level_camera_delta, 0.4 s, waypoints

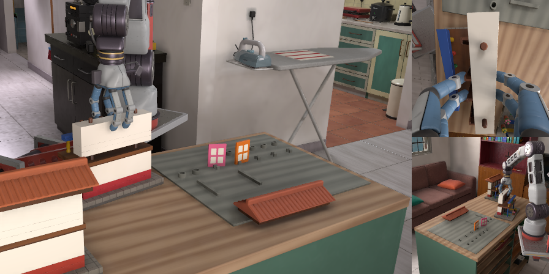R -218 404 1221, 0 100 0, 70 0 -72, 44, tips 19 -29 146, 18 30 146, -18 30 146, -18 -29 146. Base. Camera 603, 2 34 94, 100 -5 0

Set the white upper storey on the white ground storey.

R500511500500500500486t500517495i500474492m500476492r500524493 B500500500
